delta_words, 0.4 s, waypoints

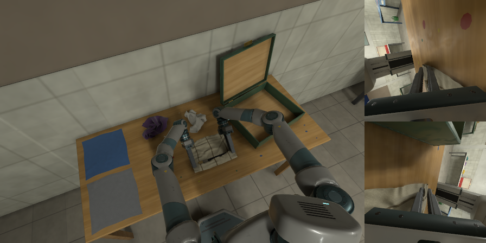R 273 1143 505, 30 55 -78, 20 -84 -51, 14. L 27 1142 412, 31 54 -78, -19 84 50, 14. Base. Camera 1168, -3 84 54, 100 4 0

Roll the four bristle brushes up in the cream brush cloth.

R left 8 up 14 away 21 tipaway 1 L left 8 up 15 away 20 tipaway 1 tipleft 1 B500500500
